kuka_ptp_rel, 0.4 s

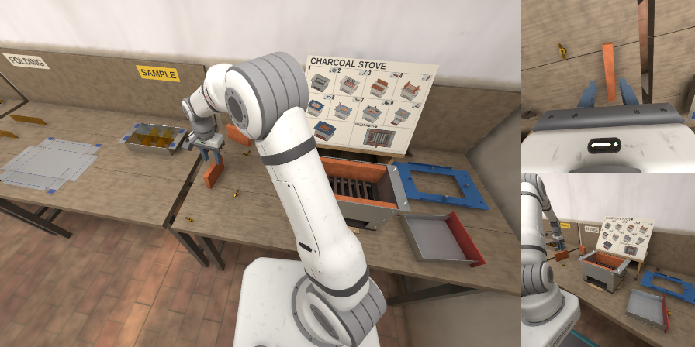R joints -42 35 90 0 55 56, 491 394 115, 0 0 -100, 23 97 0, 42. Torso joints 469. Base. Camera -1 158 674, 62 6 -78, 10 -100 0

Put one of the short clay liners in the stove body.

PTP_REL {A1 -0.02, A2 0.56, A3 0.12, A4 0.49, A5 -0.94, A6 -0.26}
